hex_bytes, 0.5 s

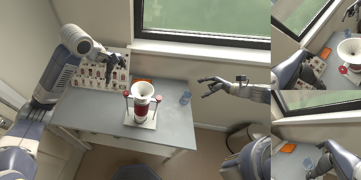R 375 525 426, -70 71 12, 17 0 99, 96, tips 15 -9 124, 24 102 126, 7 103 125, -10 40 66, -22 39 60. L -87 380 397, 0 100 0, -53 0 -85, 96, tips 15 13 123, 21 -106 124, 4 -106 125, -13 -107 121, -28 -101 104. Base. Head -5 52. Camera 683, 0 79 62, 100 0 0

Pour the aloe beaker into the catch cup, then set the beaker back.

done
